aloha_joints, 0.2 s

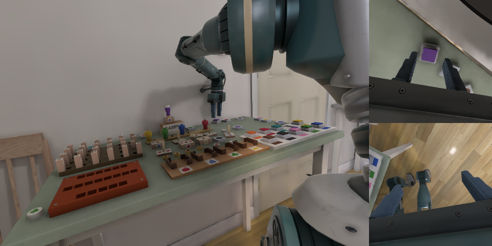R joints 106 63 -85 115 -75 104 -125, 384 -271 235, 0 0 -100, 0 -100 0, 110. L joints 99 44 -120 61 -78 71 -96, 577 400 48, 4 9 -100, 93 -36 0, 48. Torso joints 323. Base. Camera -361 210 211, 91 37 -20, 36 -93 -10
[1.720, 0.759, -2.102, 1.073, -1.356, 1.241, -1.675, 0.43, 1.853, 1.100, -1.479, 2.015, -1.301, 1.822, -2.186, 1.00, 0.323, 0.000, 0.000, 0.000]

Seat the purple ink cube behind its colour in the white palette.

[1.710, 0.761, -2.103, 1.071, -1.359, 1.230, -1.676, 0.43, 1.853, 1.100, -1.479, 2.015, -1.301, 1.822, -2.186, 1.00, 0.323, 0.000, 0.000, 0.000]
